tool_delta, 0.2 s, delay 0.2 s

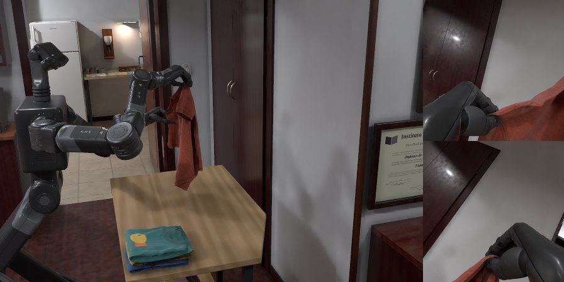R -111 305 1773, 59 62 51, 53 -78 34, 0, tips 15 41 124, 21 52 126, 4 48 126, -12 46 122, -28 48 109. L -188 494 1913, 91 36 -19, -37 54 -76, 0, tips 13 -42 125, 21 -51 126, 3 -51 125, -13 -47 122, -28 -49 109. Base. Camera 834, -1 30 96, 100 3 0

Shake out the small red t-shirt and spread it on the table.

R477495505501498501500t505539477i498476488m500487493r500500500l500500500 L513454493492494524500t508459476i497525488m502512493r500500500l500499500 B500500500
